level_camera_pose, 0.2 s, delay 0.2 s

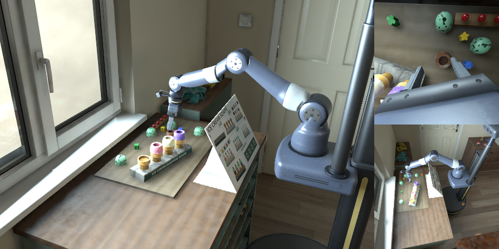R -69 795 1632, -17 99 1, 5 0 100, 71. Base. Camera 900, 1 44 90, 100 -2 0
R483699658483599501505500600071 B500500500

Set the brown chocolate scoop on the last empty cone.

R484703663483599501505500600071
